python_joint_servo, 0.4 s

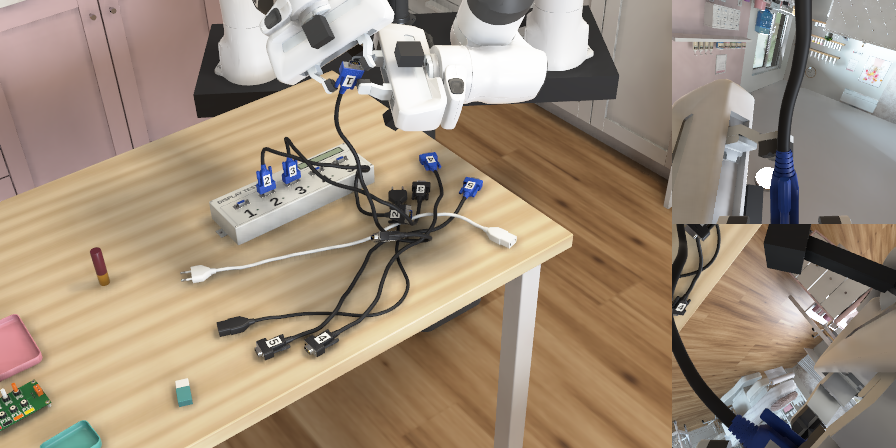R joints -15 32 39 91 -18 13 -141, 824 -103 1157, 68 39 -62, 0 84 53, 54. L joints -2 64 54 54 68 44 79, 827 -80 1154, 19 -97 16, 96 15 -24, 36. Camera 2045 -57 1852, -78 -5 -63, -2 100 -6
right.servo_j([-0.254, 0.552, 0.676, 1.585, -0.314, 0.233, -2.457])
right.gripper.move(0.054)
left.servo_j([-0.043, 1.114, 0.934, 0.944, 1.181, 0.768, 1.383])
left.gripper.move(0.036)

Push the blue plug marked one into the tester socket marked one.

right.servo_j([-0.253, 0.551, 0.675, 1.586, -0.315, 0.233, -2.456])
right.gripper.move(0.044)
left.servo_j([-0.009, 1.131, 0.927, 0.898, 1.172, 0.760, 1.398])
